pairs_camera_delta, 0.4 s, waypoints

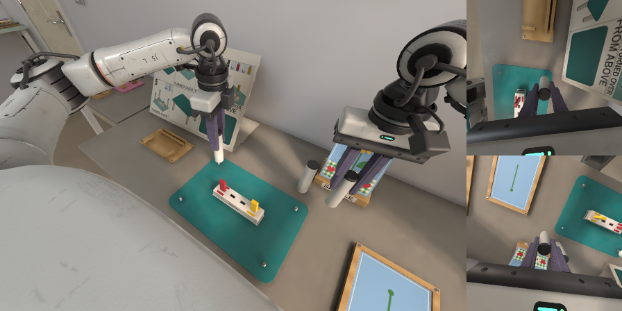R 237 62 407, 0 69 73, -92 -29 27, 27. L -44 -39 534, 0 69 73, 36 -68 64, 27. Base. Camera 459, 0 -68 -73

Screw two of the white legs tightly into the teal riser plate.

R: position x=-56 y=-2 z=+2 rotation rx=+0.4 ry=-19.3 rz=-20.4 grip=-5 | L: position x=+0 y=+0 z=+0 rotation rx=+0.0 ry=+0.1 rz=+0.0 grip=-5 | base forward=+0 left=+0 turn_left=+0.0
